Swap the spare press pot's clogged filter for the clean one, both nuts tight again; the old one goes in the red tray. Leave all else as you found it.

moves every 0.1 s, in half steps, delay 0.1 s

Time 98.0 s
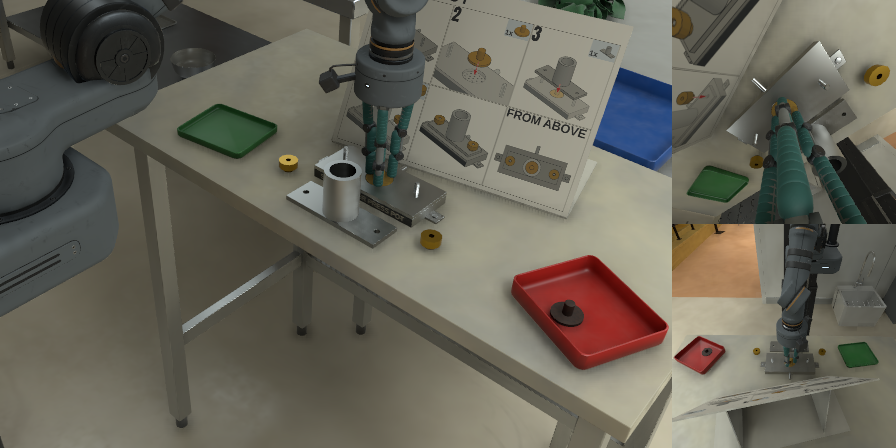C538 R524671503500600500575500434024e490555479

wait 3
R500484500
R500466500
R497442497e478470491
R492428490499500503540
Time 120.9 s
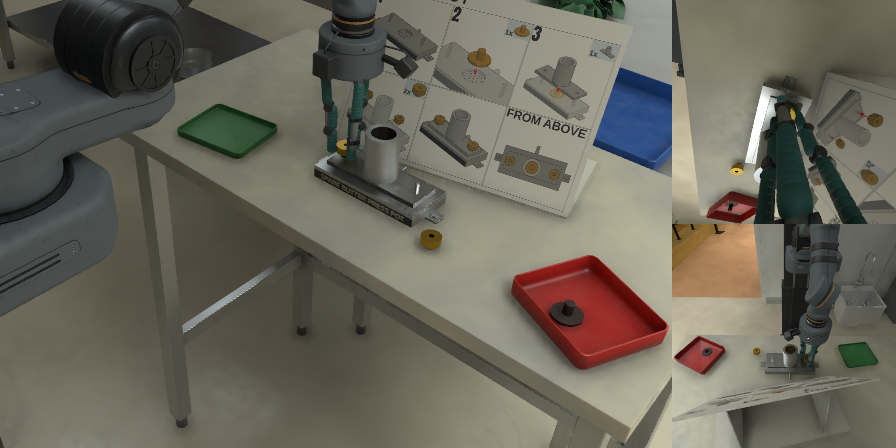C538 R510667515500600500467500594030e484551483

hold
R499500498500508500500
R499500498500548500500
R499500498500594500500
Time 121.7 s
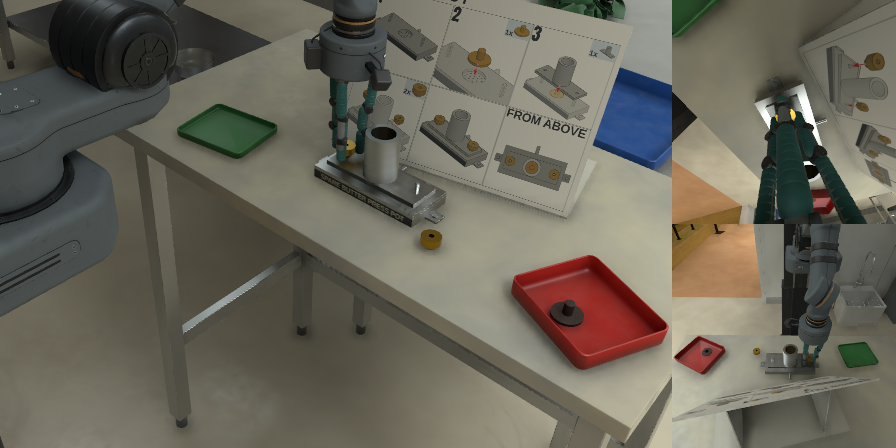C538 R510667515500600500554500584029e483551484

R500500500499618498500
R500500500499618498500
R500500500499618498500
R500500500499618498500e486504509
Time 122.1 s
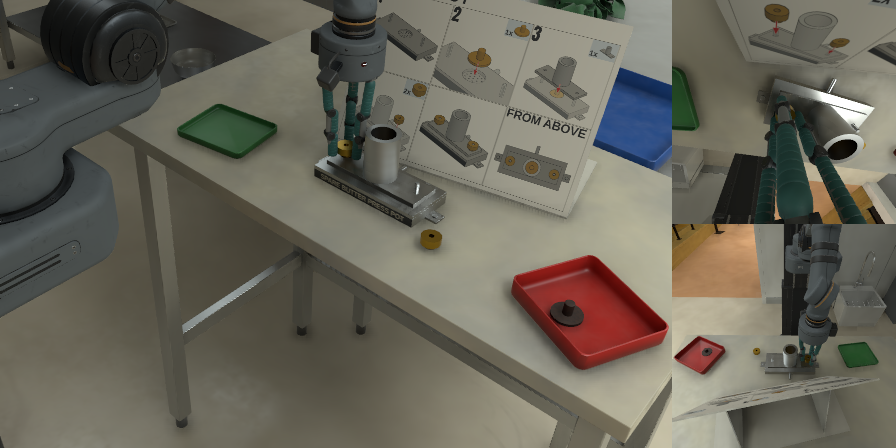C538 R510667515500600500599500511029e482551485

R500500500498618501500
R500500500498618501500
R500500500497618499500
R500500500498618501500
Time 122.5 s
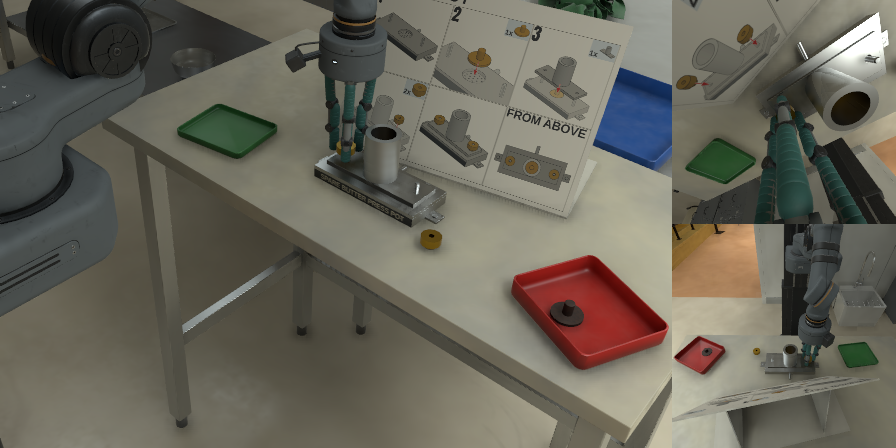C538 R510667515500600501572501430029e479552486

R500500500498620501500
R500500500498618501500
R500500500498618501500
R500500500498618501500
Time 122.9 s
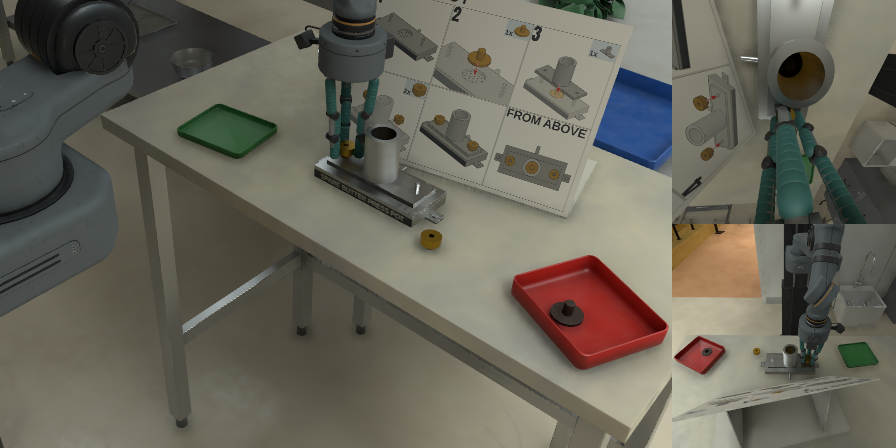C538 R510667515500600500491500400029e478553487

R500500500498618501500
R500500500498618501500
R501500502498618501500
R501500502498620501500
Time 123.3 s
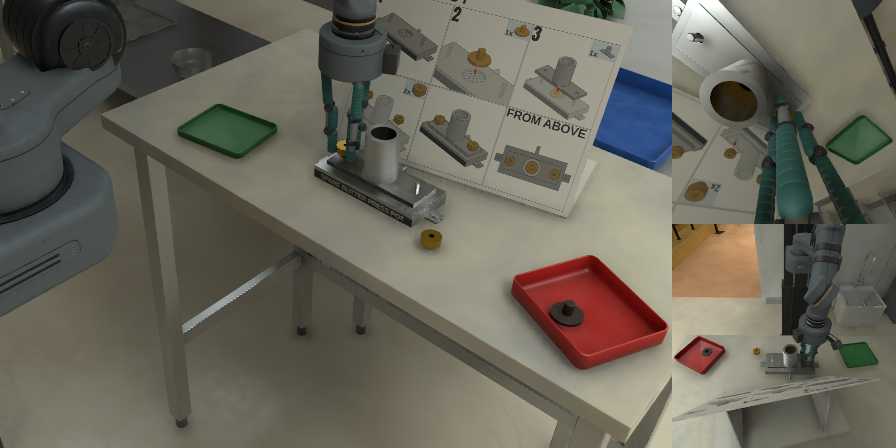C538 R510667515500600500417500444029e476555487

R501500502500618500500
R501500502499618498500
R501500502498618501500
R501500502498612501500e485516501
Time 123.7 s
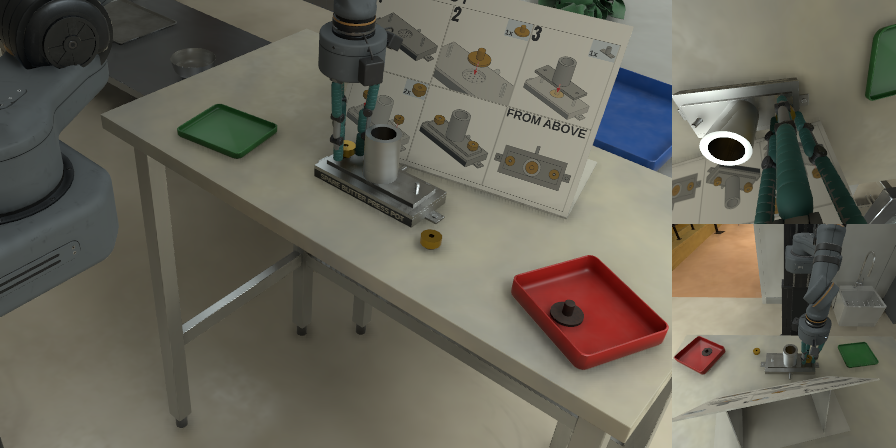C538 R510668515500600500404500529029e474556487

R501500502497570499500
hold
R501500502500502500500
hold
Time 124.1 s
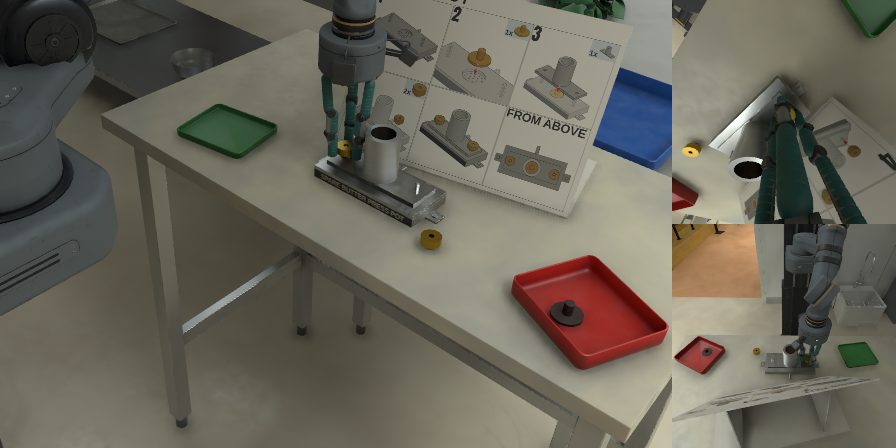C538 R510668515500600500425500566029e472558487

hold
R501500502500500500510
R501500502500500500508
R501500502500498500500
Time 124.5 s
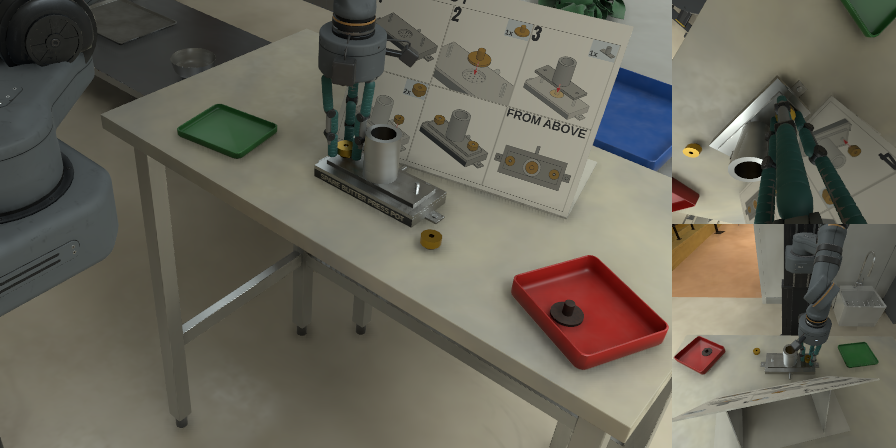C538 R510667515500600500425500566034e472558487

hold
R497500499500490500500
R497500499500450500500
R500500500500406500500
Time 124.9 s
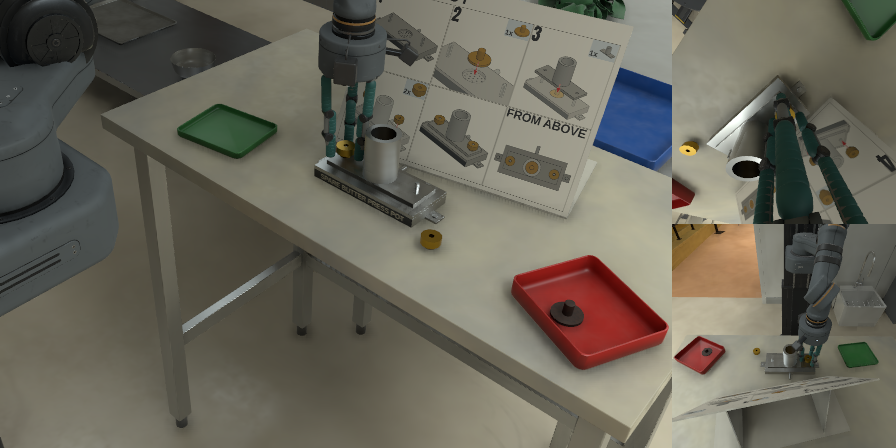C538 R510668515500600500415500553037e473557487

R503500501500386500500
R502500499500382500500
R499500498501382502500
R499500498501382502500
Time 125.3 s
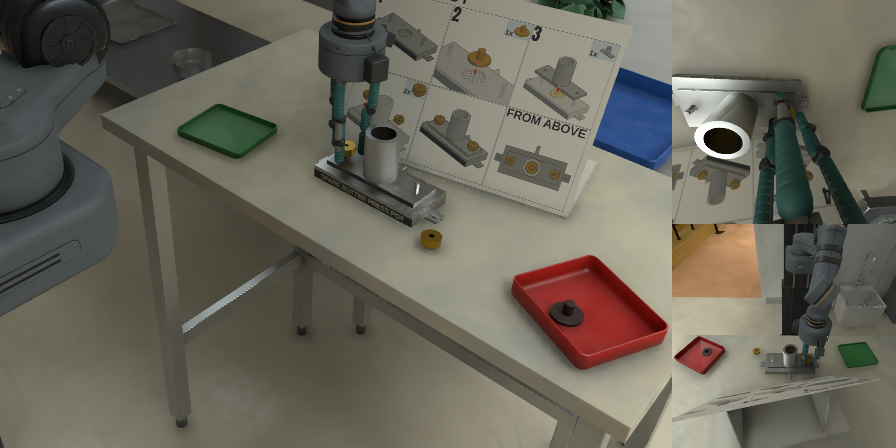C538 R510668515500600500405500469037e475555487

R500500500500382500500
R500500500500382500500
R498500501501384502500
R500500500501382502500
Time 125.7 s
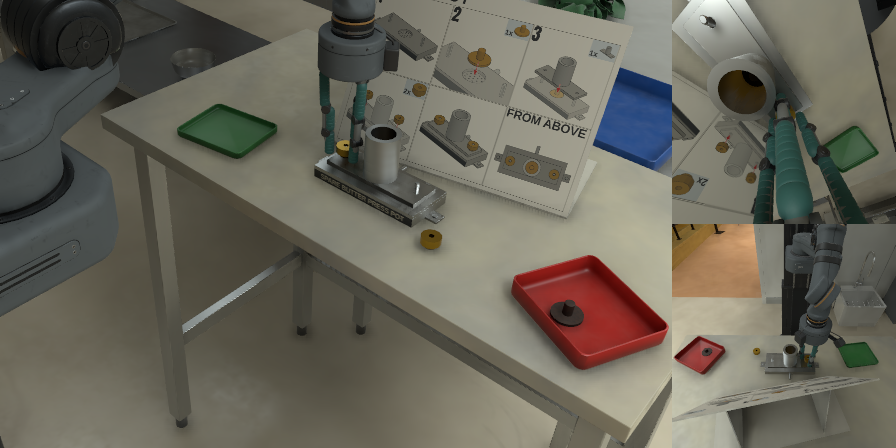C538 R510667515500600500463500407037e477554487

R500500500501382502500
R502500499501382502500
R500500500501384502500
R500500500500382500500
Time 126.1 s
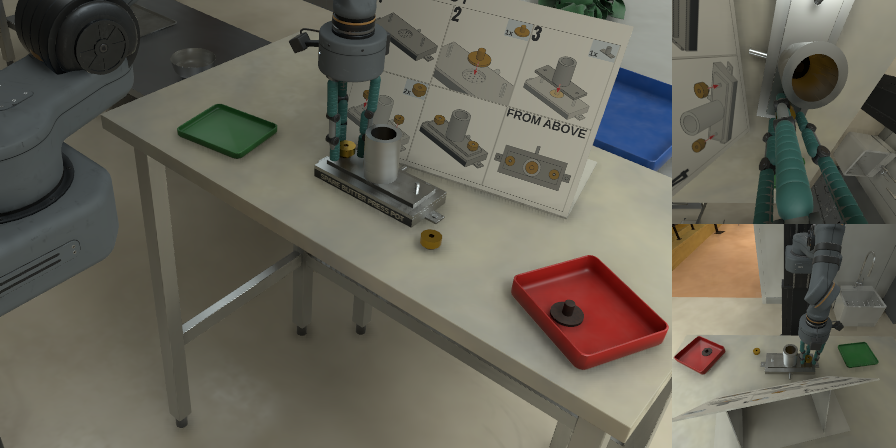C538 R510668515500600500549500413037e479552487

R500500500500382500500
R499500498501382502500
R500500500501382502500
R502500499501382502500
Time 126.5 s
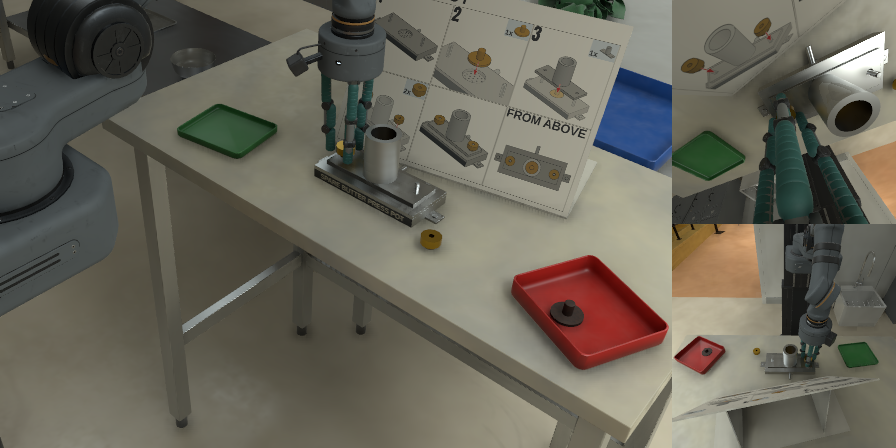C538 R510668515500600500599500483037e481551486

R500500500501382502500
R500500500501382502500
R500500500500382500500
R500500500500382500500
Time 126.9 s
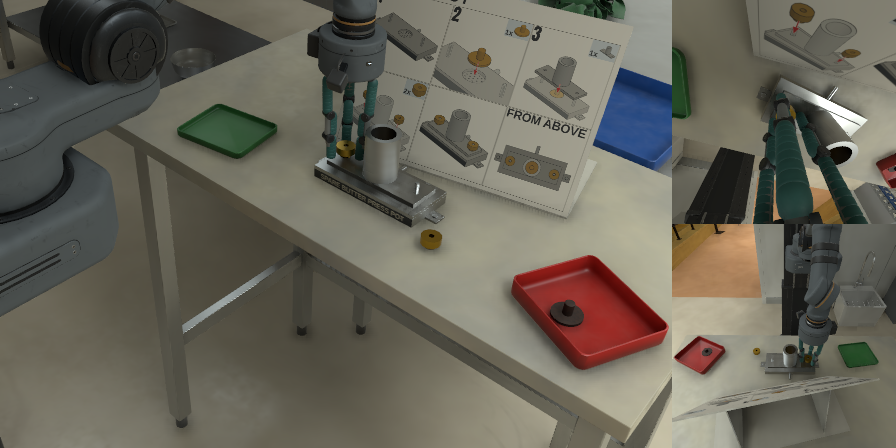C538 R510668515500600500576500566037e483551485

R499500498501382502500
R499500498501384502500
R500500500501382502500
R500500500500390500463
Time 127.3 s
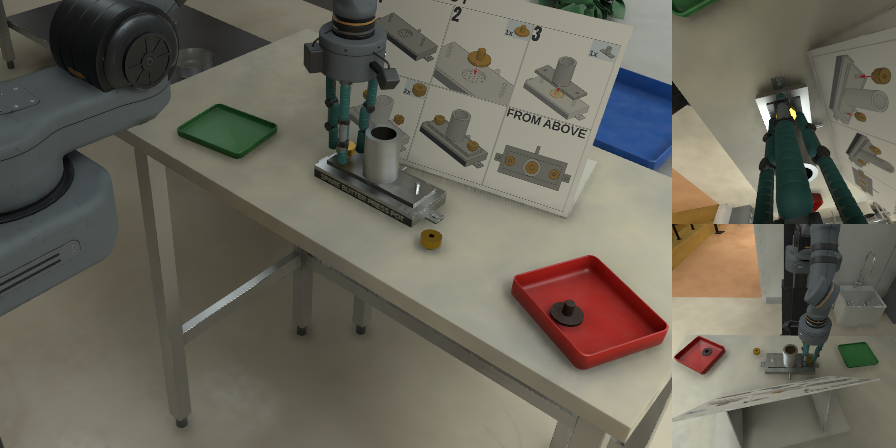C538 R510667515500600500497500600037e484551483

R500500500502430499500
hold
hold
hold
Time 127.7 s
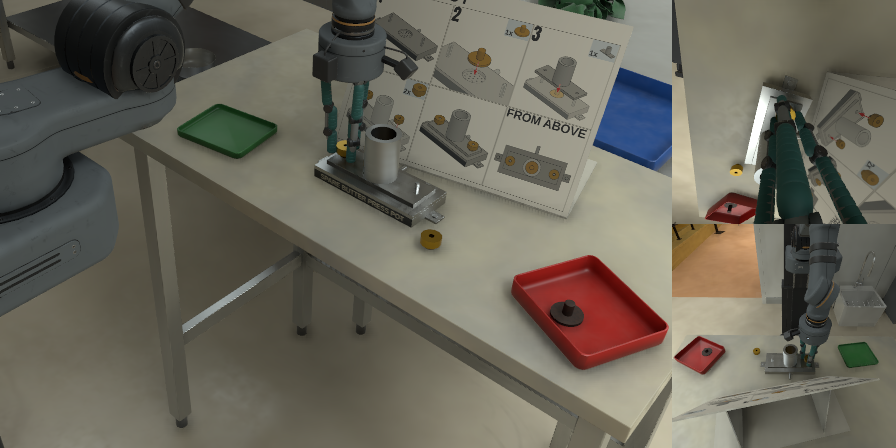C538 R510668515500600500467500594030e484551483

hold
hold
hold
R499500498498508501500
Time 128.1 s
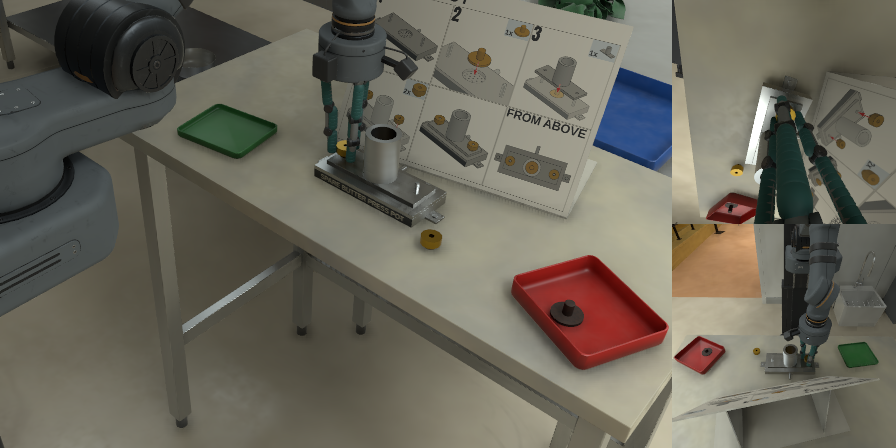C538 R510668515500600500467500594029e484551483

R499500498498548501500
R499500498500594500500
R499500498500614500500
R500500500498616501500
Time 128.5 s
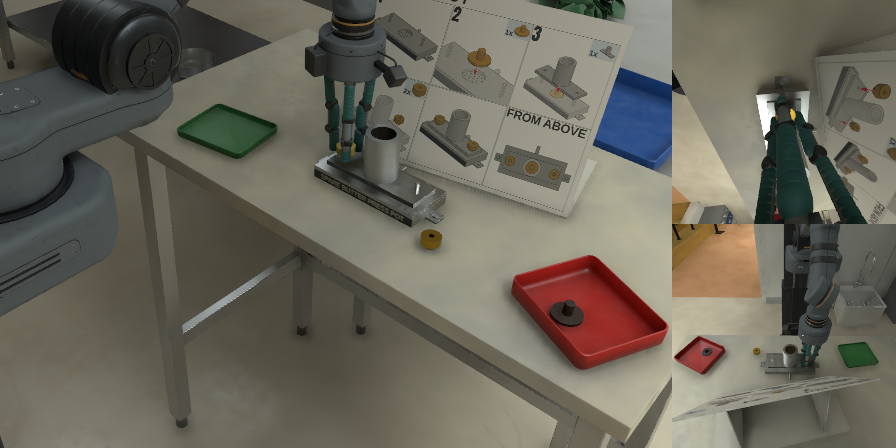C538 R510668515500600500524500597029e484551484

R500500500500618500500
R500500500500618500500
R500500500500618500500e488504508
R500500500500620500500
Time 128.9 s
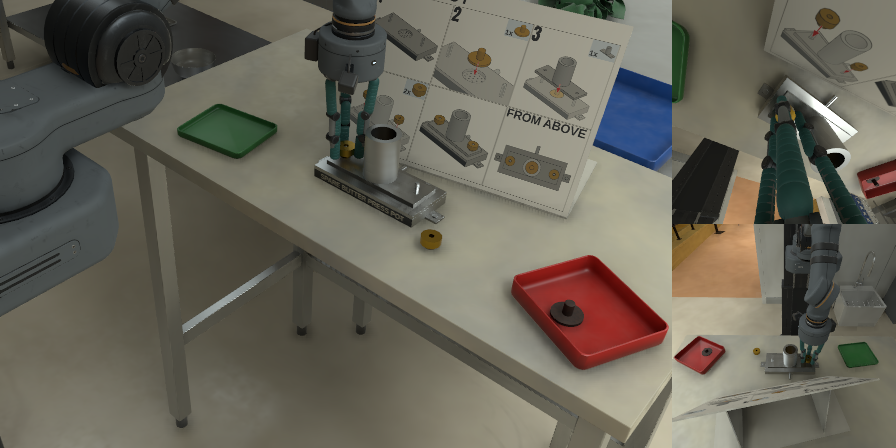C538 R510668515500600500590500543029e482551485

R500500500500618500500
R500500500500618500500
R500500500500620500500
R500500500500620500500
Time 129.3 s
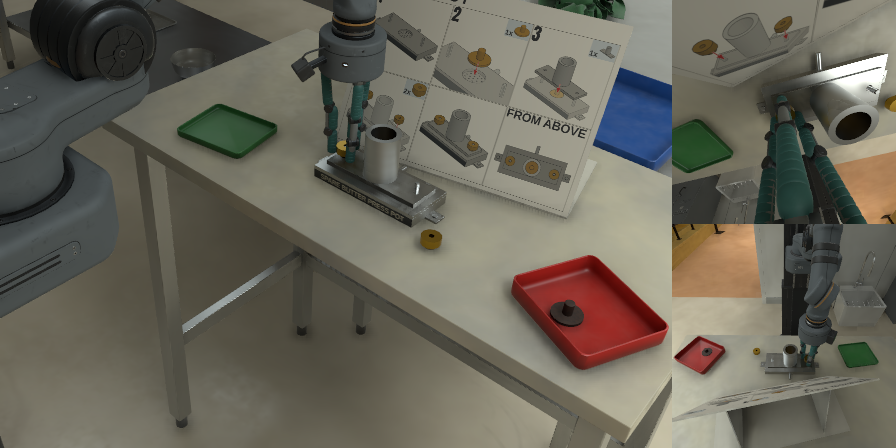C538 R510668515500600500590500457029e480552486

R500500500498618501500
R500500500498616501500
R500500500500618500500
R500500500500620500500
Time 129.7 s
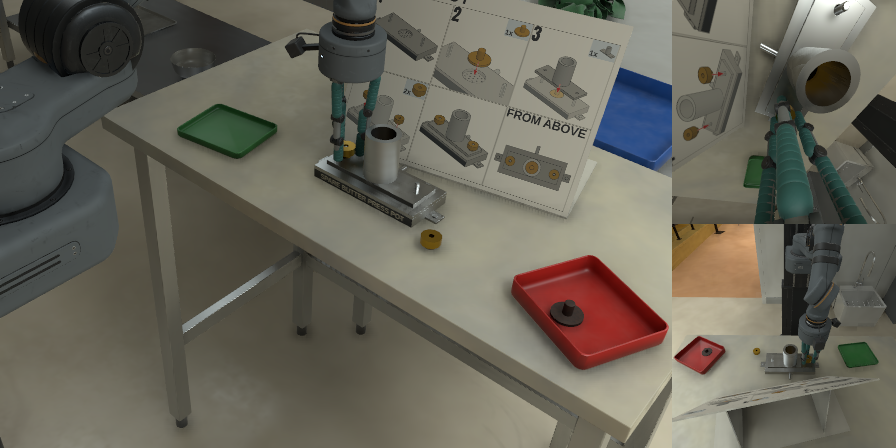C538 R510668515500600500524500403029e479553486

R500500500498618501500
R500500500498618501500
R500500500498620501500
R500500500498618501500
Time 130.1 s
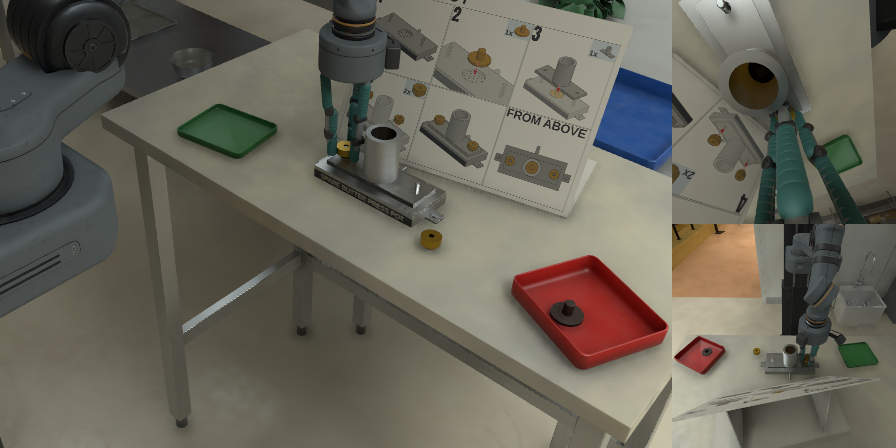C538 R510668515500600500440500420029e477554487

R500500500498618501500
R501500502498618501500
R501500502498618501500
R501500502498618501500
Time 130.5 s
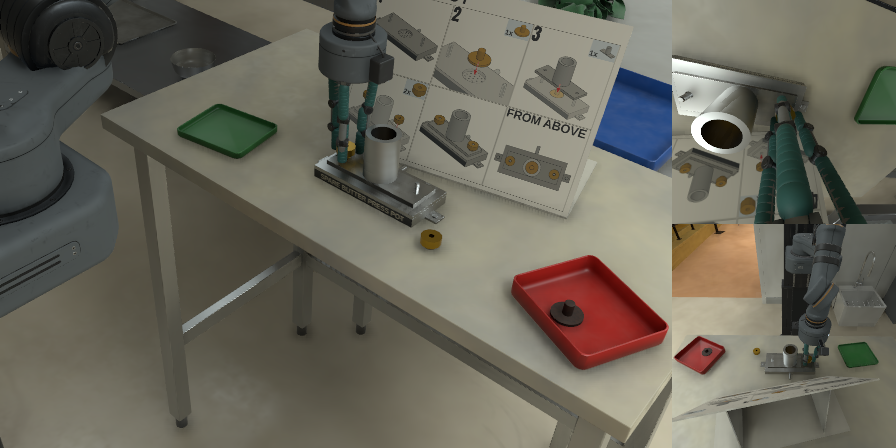C538 R510668515500600501400500496029e475556487

R501500502498618501500
R501500502498610501500
R501500502498570501500
R501500502498524501500
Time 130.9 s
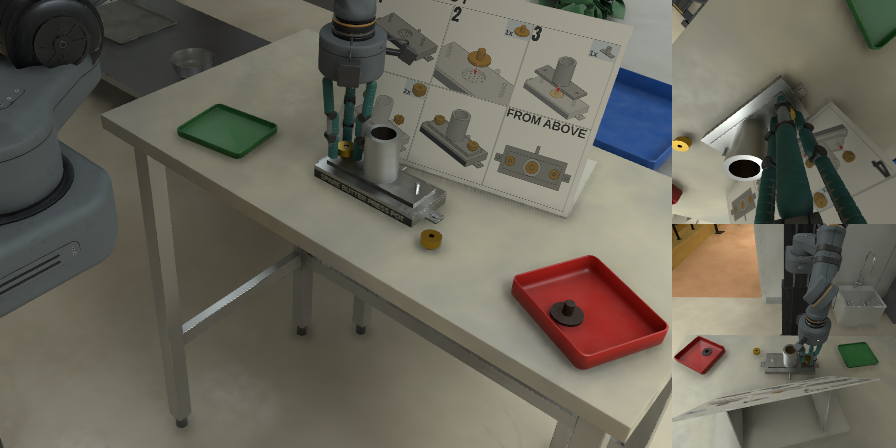C538 R510668515500600501423500564029e473557487

hold
hold
R501500502498498501510
R501500502498498501508
hold
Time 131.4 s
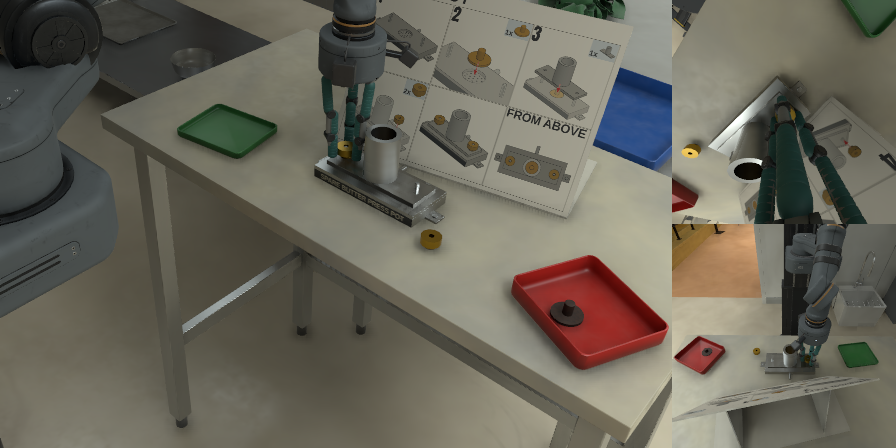C538 R510668515500600500424500566032e473557487

hold
R499500498500492500500
R499498498500452500500
R500498500500406500500
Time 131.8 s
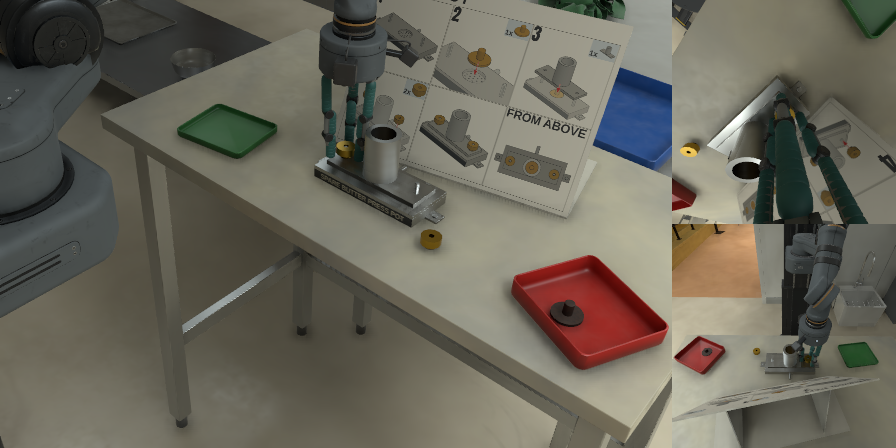C538 R510668515500600500420500560037e474557487

R500500500500384500500
R500502500501382502500
R500500500501382502500
R500500500500382500500
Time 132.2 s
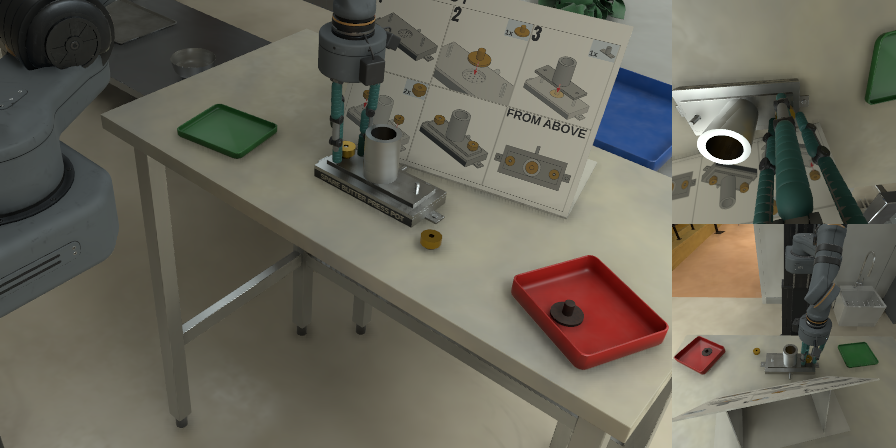C538 R510668515500600500402500480037e476555487

R500500500502382499500
R500500500501380502500
R500500500501382502500
R500500500501384502500e504496499
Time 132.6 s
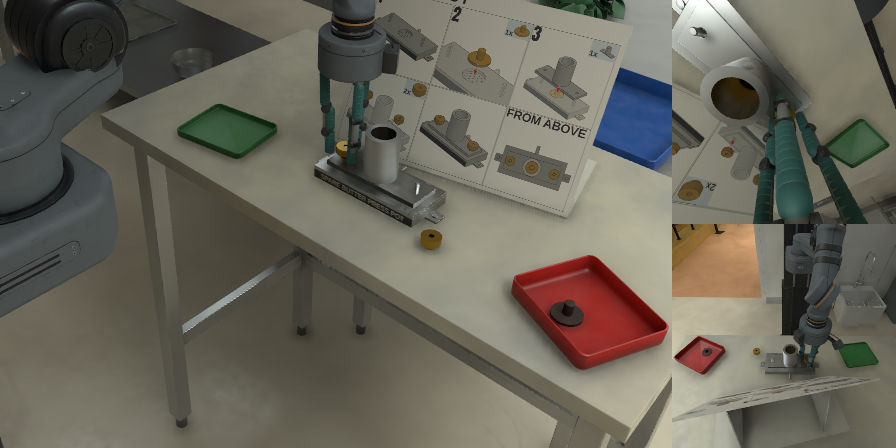C538 R510668515500600500454500411037e478553487

R500500500501382502500
R498500501501382502500
R501500497500380500500
R501500497500382500500
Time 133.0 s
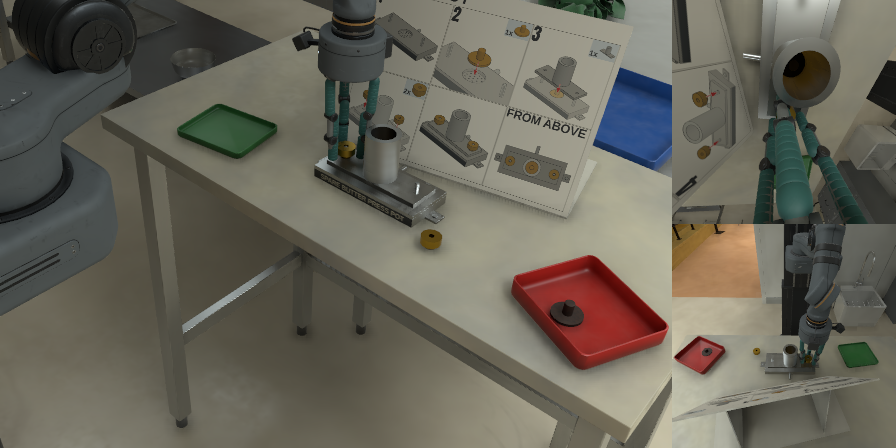C538 R510668515500600500539500408037e479552487

R500500500501382502500
R498500501501382502500
R500500500501382502500
R500500500501382502500
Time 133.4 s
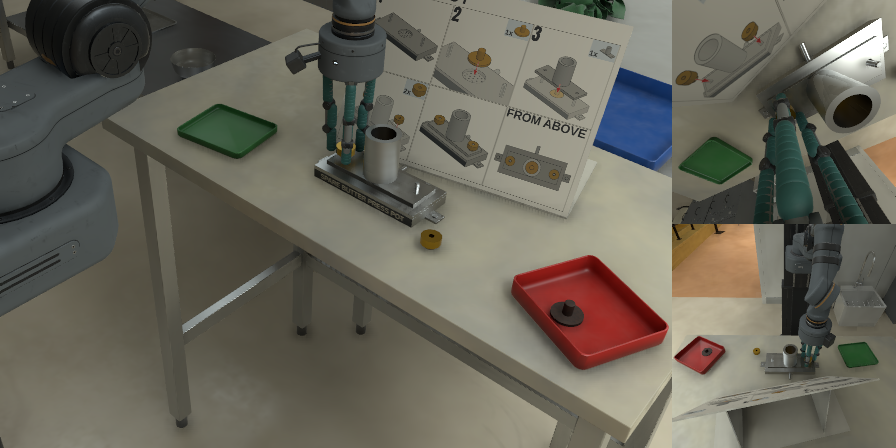C538 R510668515500600500596500472037e481551486

R500500500501384502500
R500500500500382500500
R502500499500382500500
R500500500501382502500
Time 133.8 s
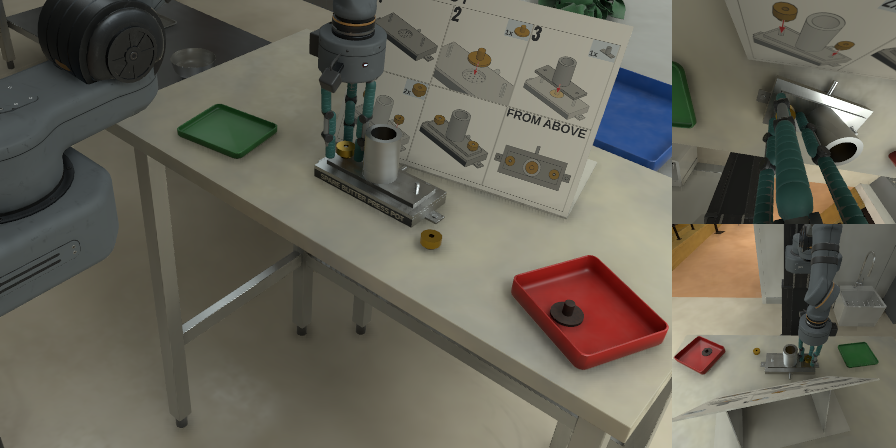C538 R510668515500600500582500557037e482551485

R499500498501382502500
R499500498501382502500
R500500500500382500500
R500500500500390500462
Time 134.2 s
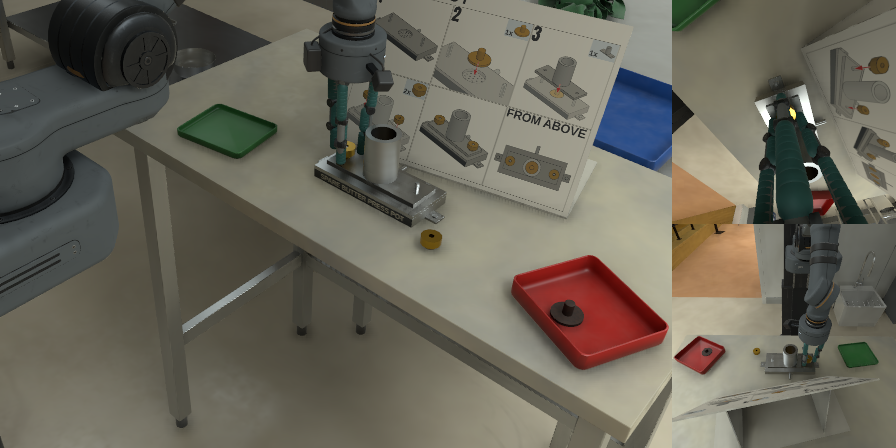C538 R510668515500600500509500600037e484551484

R500500500501432502500
R500500500501476502500
hold
hold
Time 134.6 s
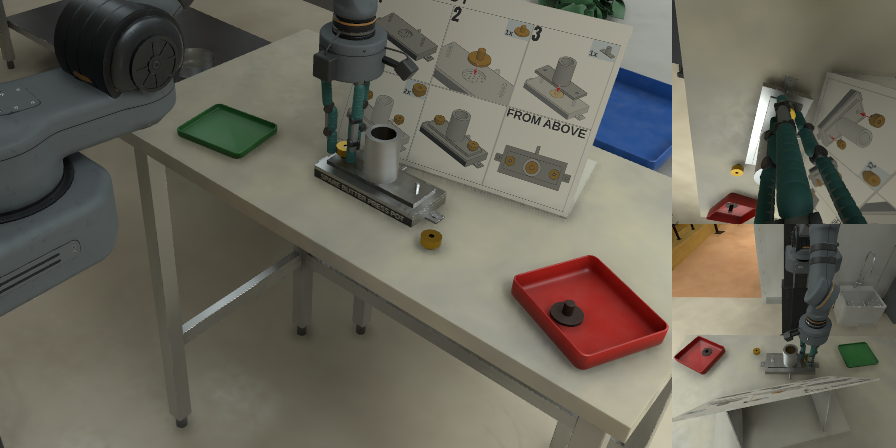C538 R510668515500600500467500594030e485551483

hold
hold
hold
R499500498500508500500
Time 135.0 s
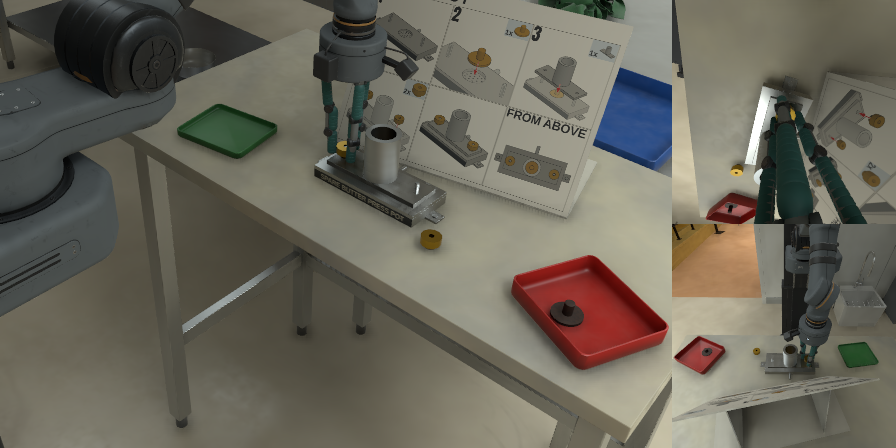C538 R510668515500600500467500594029e485551483

R499500498500550500500
R499500498499594498500
R499500498499616498500
R500500500499618498500
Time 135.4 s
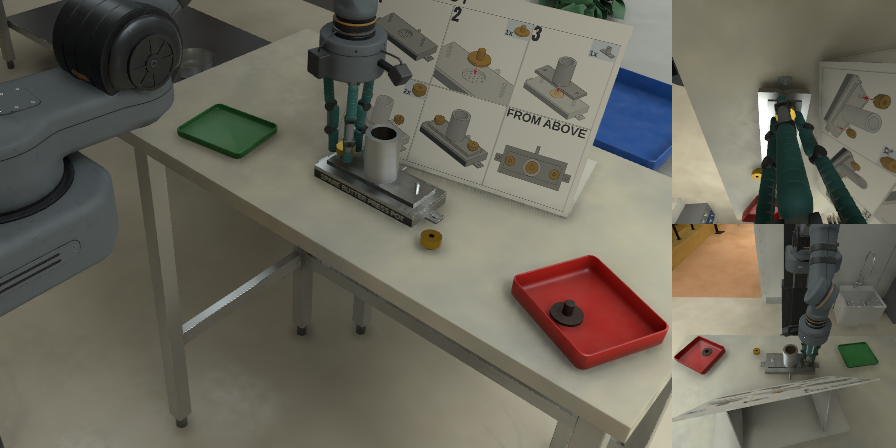C538 R510668515500600500512500599029e484551484

R500500500499618498500
R500500500499618498500
R500500500497618499500
R500500500497620499500e484504510
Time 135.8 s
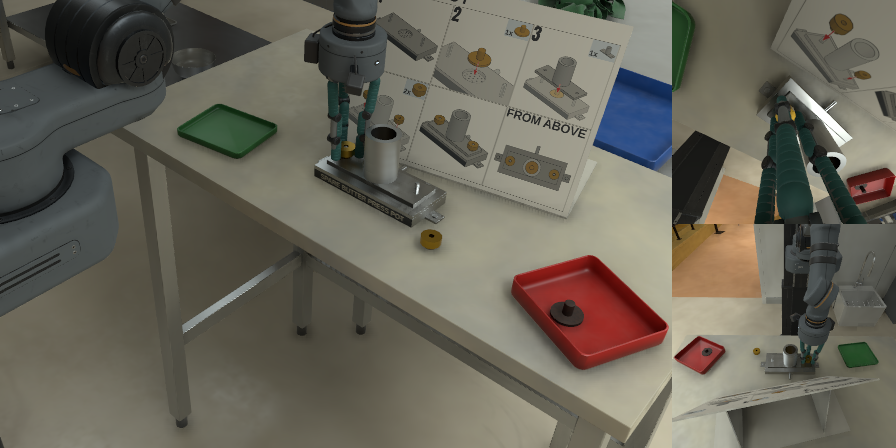C538 R510668515500600501585500553029e483551485

R500500500497620499500
R500500500497618499500
R500500500498618501500
R500500500500620500500
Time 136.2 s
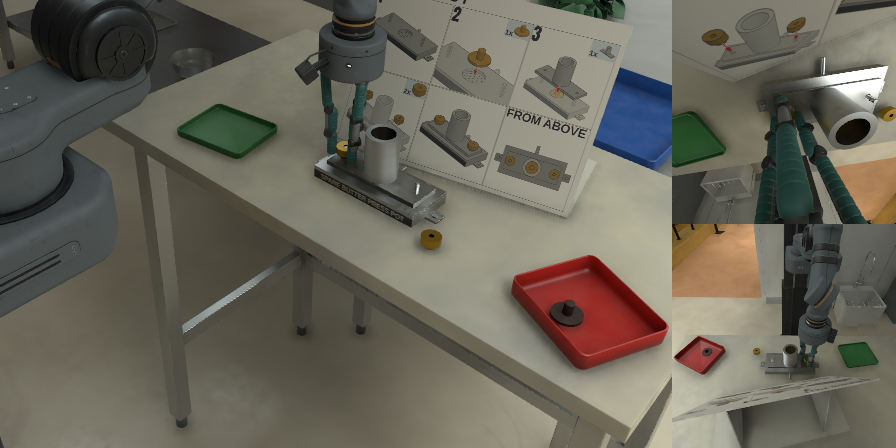C538 R510668515500600500595500468029e480552486

R500500500500618500500
R500500500498618501500
R500500500498618501500
R500500500498618501500
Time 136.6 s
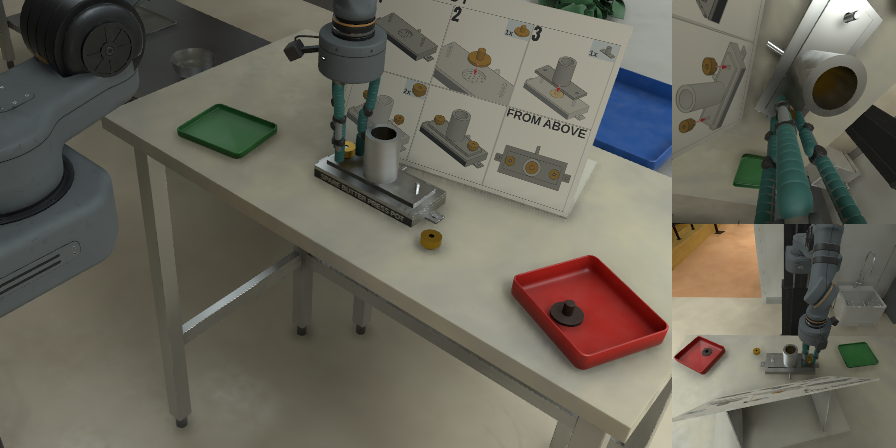C538 R510668515500600500534500406029e479553486

R500500500498618501500
R500500500498618501500
R500500500498618501500
R500500500498618501500
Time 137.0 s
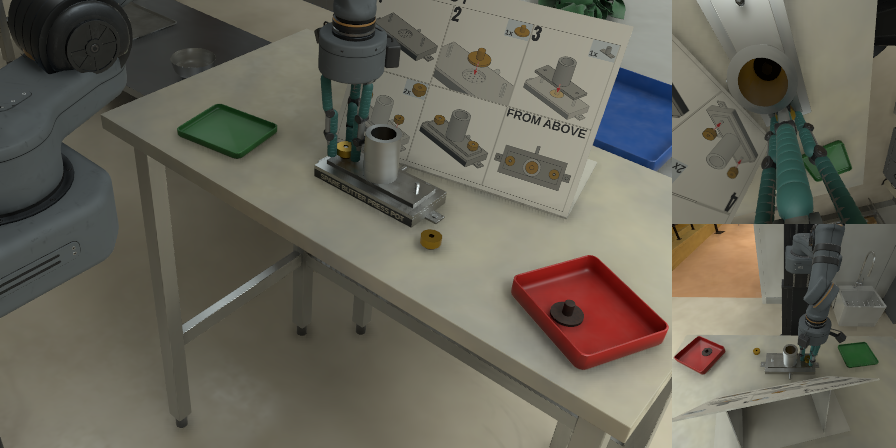C538 R510668515500600500449500414029e477554487

R500500500498618501500
R501500502498618501500
R501500502498620501500
R501500502497618499500
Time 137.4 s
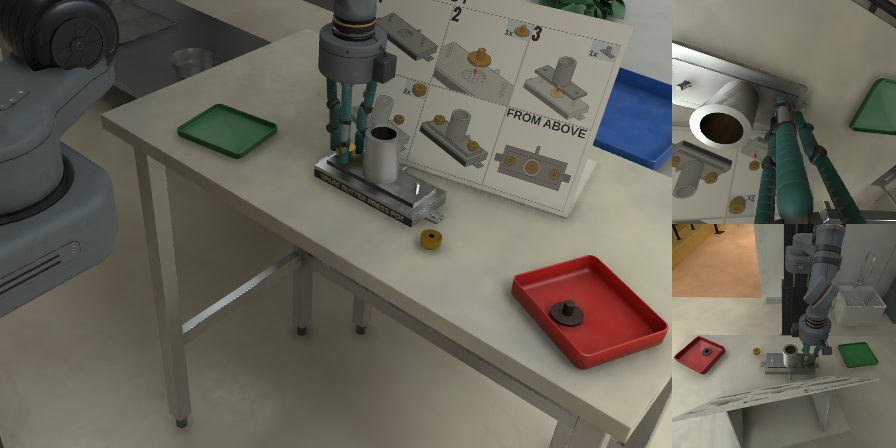C538 R510668515500600501401500484029e475556487

R501500502498618501500
R501500502498610501500
R501500502498570501500
hold
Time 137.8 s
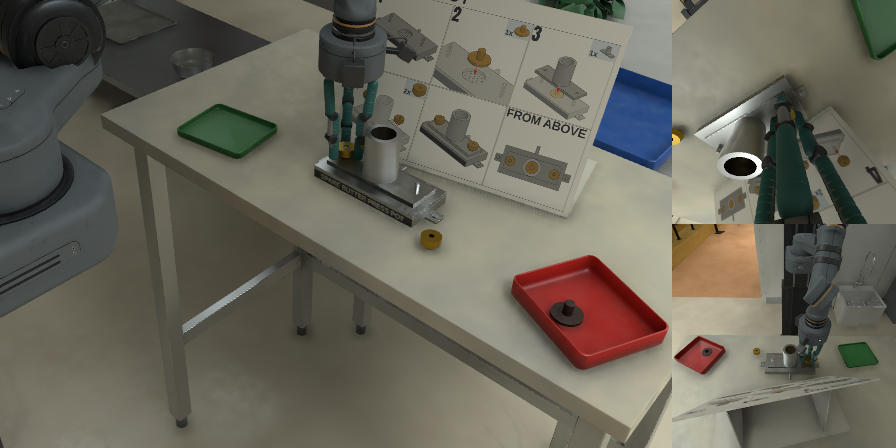C538 R510668515500600501422500562029e473557487

hold
hold
R501500502498500501510
R501500502500500500508
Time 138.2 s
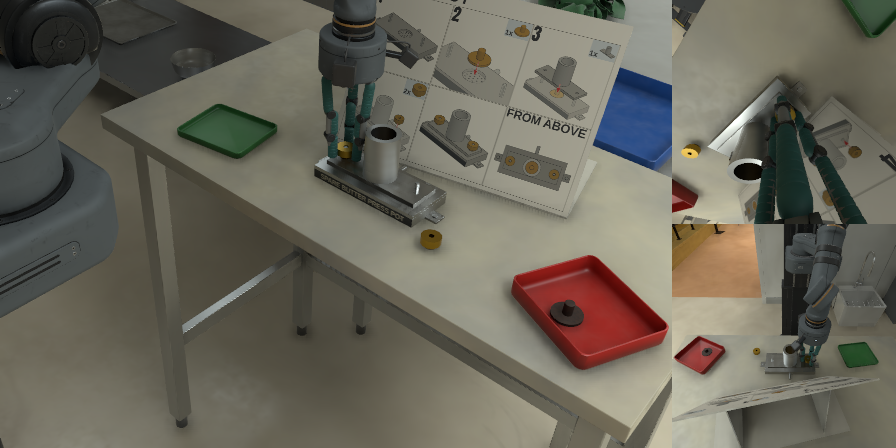C538 R510668515500600500425500566030e473558487

R498500501500498500500
hold
R498500501498476501500
R500500500498434501500
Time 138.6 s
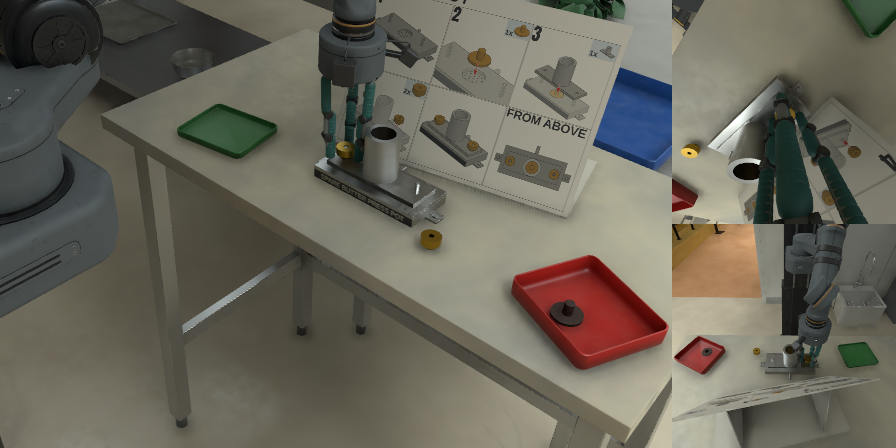C538 R510668515500600500423500564037e473557487

R502500499500406500500
R502500499502396499500
R499500498501396502500
R500500500501396502500
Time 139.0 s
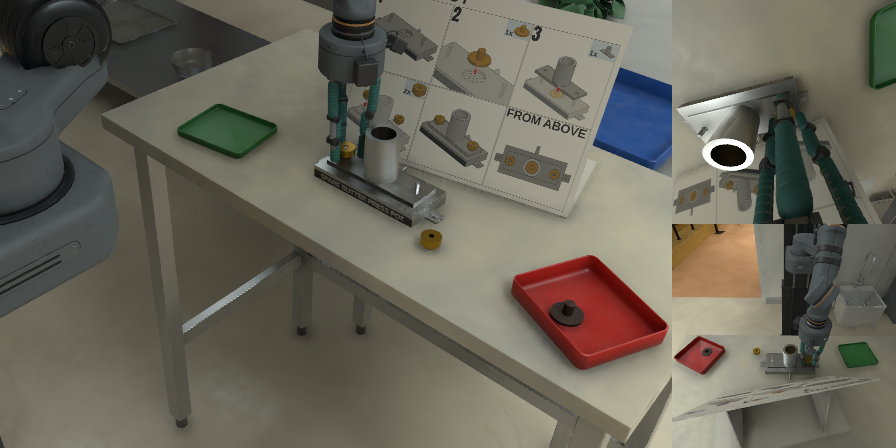C538 R510668515500600500400500500037e475556487

R500500500500396500500
R500500500500396500500
R499500498501396502500
R500500500501394502500
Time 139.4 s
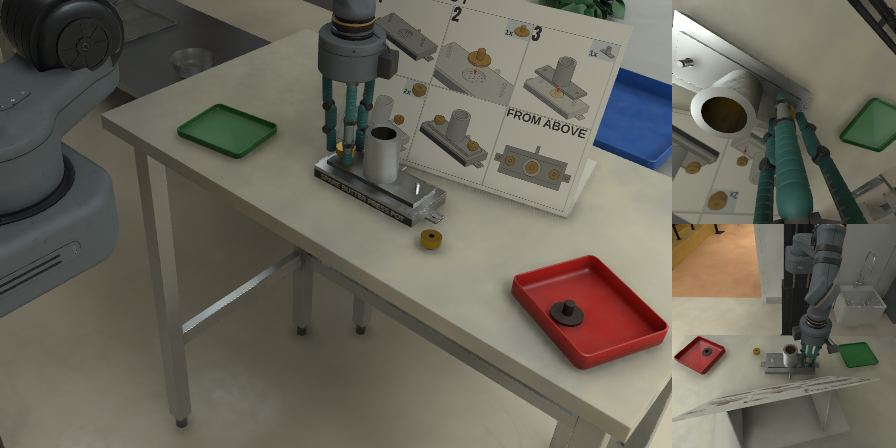C538 R510668515500600500429500430037e477554487

R502500499501396502500e504498499
R500500500500394500500
R498500501502396499500
R500500500501396502500
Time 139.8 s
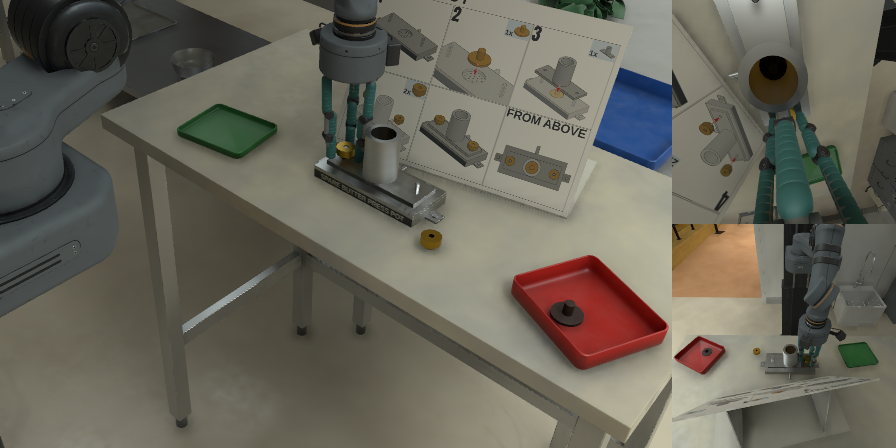C538 R510668515500600500500500400037e478553487

R503500497501396502500
R502500499501396502500
R500500500500418500463
R497500499500460500500
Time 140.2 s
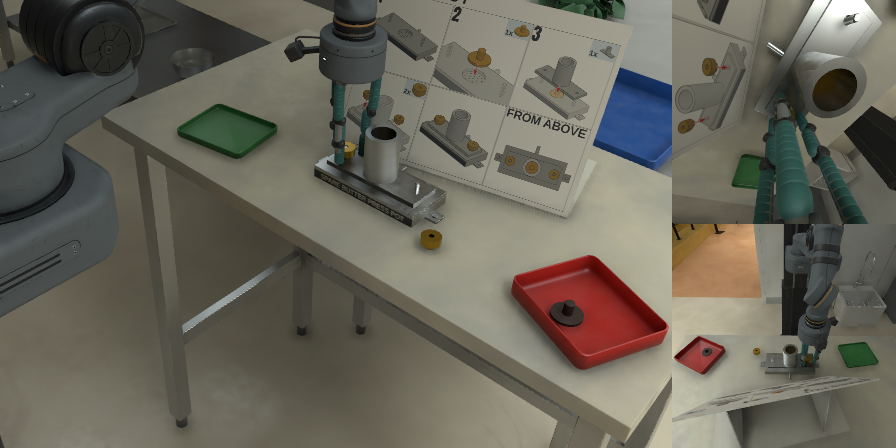C538 R510668515500600500569500428037e480552486

hold
hold
hold
hold
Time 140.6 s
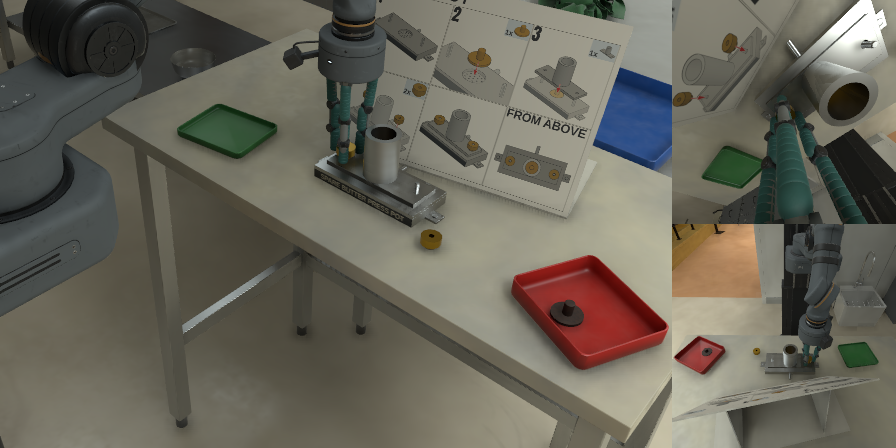C538 R510668515500600500576500435030e480552486

hold
hold
R499500498500524500500
R499500498500568500500
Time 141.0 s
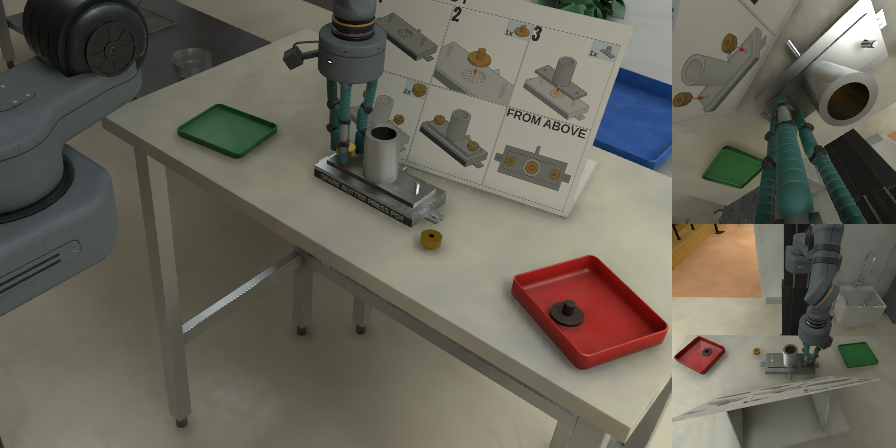C538 R510668515500600500575500433029e480552486

R499500498500600500500
R499500498500610500500
R500500500500608500500
R500500500500608500500
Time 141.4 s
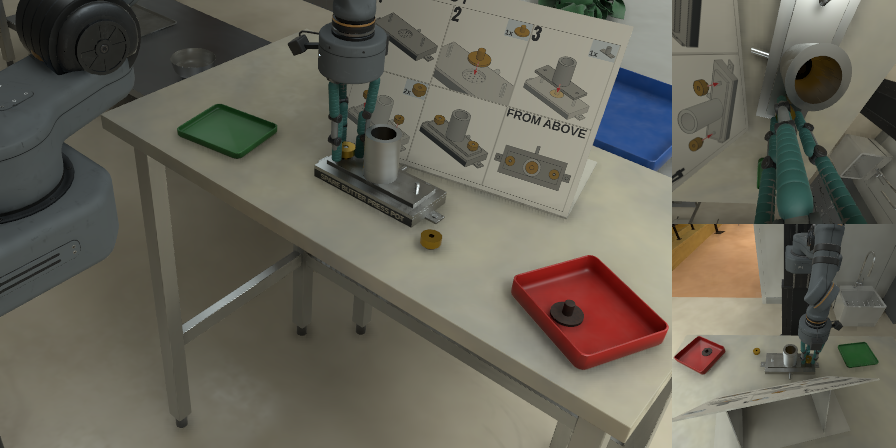C538 R510668515500600500512500401029e478553487

R500500500500610500500
R500500500500608500500
R500500500500608500500
R500500500498610501500
